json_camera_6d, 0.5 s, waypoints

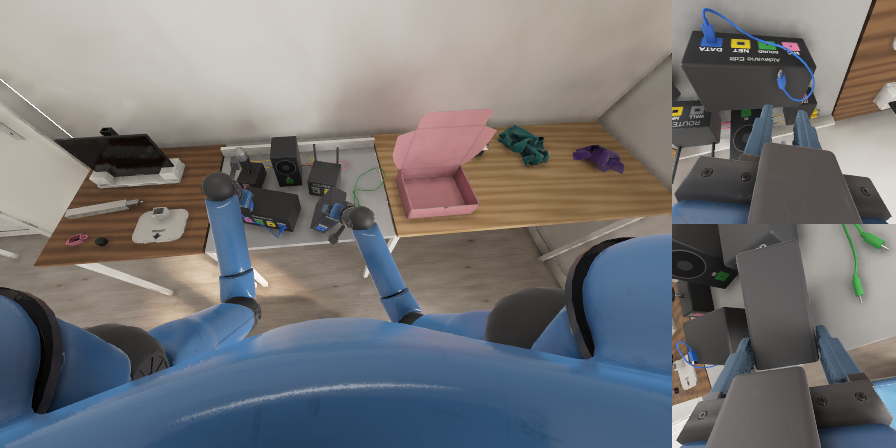R -6 -40 839, -34 -12 93, 86 37 36, 74. L -321 -82 770, -16 3 99, -94 -30 -14, 28. Base. Camera 860, 0 -49 -87
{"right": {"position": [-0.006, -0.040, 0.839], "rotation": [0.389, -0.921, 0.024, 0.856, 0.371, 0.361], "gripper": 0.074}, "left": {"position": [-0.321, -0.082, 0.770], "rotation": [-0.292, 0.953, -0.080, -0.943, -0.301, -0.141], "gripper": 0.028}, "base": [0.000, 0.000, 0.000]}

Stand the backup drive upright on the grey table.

{"right": {"position": [-0.061, -0.042, 0.827], "rotation": [0.217, -0.976, -0.008, 0.959, 0.211, 0.187], "gripper": 0.064}, "left": {"position": [-0.321, -0.081, 0.769], "rotation": [-0.292, 0.953, -0.079, -0.943, -0.300, -0.140], "gripper": 0.028}, "base": [0.000, 0.000, 0.000]}
